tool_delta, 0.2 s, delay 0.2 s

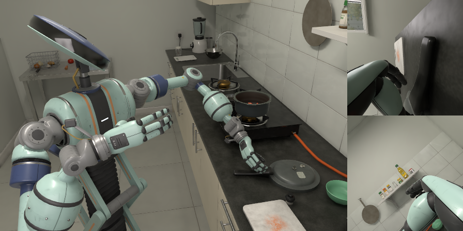R -86 341 686, 45 4 89, 85 -32 -42, 96, tips 15 -12 123, 21 106 124, 4 106 125, -13 107 122. L 346 765 1009, 76 60 -26, 31 2 95, 69, tips 15 -3 125, 21 -86 125, 4 -88 125, -12 -87 122. Camera 815, -2 45 90, 100 5 0

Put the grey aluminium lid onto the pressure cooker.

R500500500500500500500 L521501515500500500485t500494500i500508500m500507500r500507500
